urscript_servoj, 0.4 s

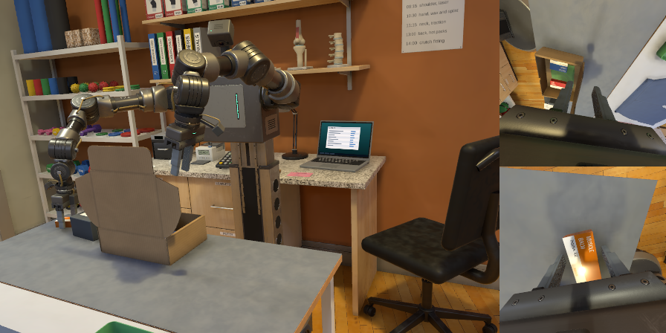R joints 92 44 -127 76 -58 4 17, 561 -470 16, 3 -10 -100, -96 -29 0, 67. L joints 112 8 -138 40 -60 63 -137, 701 206 297, 0 -31 -95, 100 0 0, 36. Torso joints 746. Base. Camera 1538 858 546, -86 -46 -24, -45 89 -7
servoj([1.6067, 0.7613, -2.2113, 1.3203, -1.0071, 0.0741, 0.3018]) # right
rq_move(99) # right
servoj([1.9612, 0.1345, -2.4087, 0.7044, -1.0554, 1.0952, -2.3938]) # left
rq_move(171) # left
set_torso([0.746])
set_base([0.000, 0.000, 0.0000])

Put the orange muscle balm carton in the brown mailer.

servoj([1.6097, 0.7619, -2.2104, 1.3238, -1.0104, 0.0736, 0.3039]) # right
rq_move(159) # right
set_base([0.000, 0.000, 0.0002])
